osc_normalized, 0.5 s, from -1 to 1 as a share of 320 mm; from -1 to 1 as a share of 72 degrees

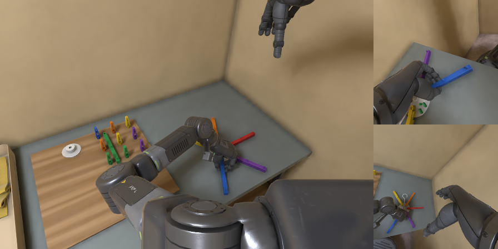R 435 45 505, -1 0 -100, 100 0 -1, 96, tips 15 -12 123, 21 106 124, 4 106 125, -13 107 122, -28 104 102. L 426 87 16, -3 0 -100, -5 100 0, 11, tips 14 -32 124, 24 -58 126, 6 -59 125, -10 -43 56, -22 -42 51. Base. Camera -97 260 741, 72 -4 -69, -2 -100 4

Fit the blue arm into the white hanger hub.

[0.000, 0.000, 0.000, 0.000, 0.000, 0.000, -1.00, 0.000, 0.000, 0.000, 0.000, 0.000, 0.000, 0.000, 0.000, 0.000, 0.000, 0.000, 0.000, 0.000, 0.000, 0.000, 0.001, 0.004, 0.056, 0.000, 0.000, 0.000, 0.59, 0.000, 0.024, 0.002, 0.000, -0.026, 0.002, 0.000, -0.022, 0.002, 0.001, 0.000, 0.005, 0.000, 0.000, 0.000, 0.000, 0.000, 0.000]
